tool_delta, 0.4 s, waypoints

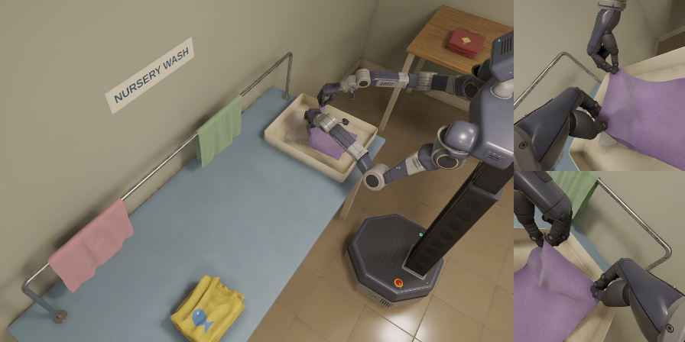R 367 1267 1420, -22 97 4, -96 -23 17, 0, tips 15 43 125, 24 48 125, 7 52 127, -10 43 56, -22 41 51. L 301 1276 1285, -15 95 26, 13 28 -95, 0, tips 16 -37 125, 27 -52 126, 7 -51 126, -10 -43 56, -22 -42 51. Base. Camera 2218, 2 79 61, 100 -3 0

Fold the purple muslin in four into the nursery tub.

R514454510492502492500t502516494i498494498m499491495r500500500l500500500 L529532507507500501500t501482493i495513495m499508496r500500500l500500500 B500500500
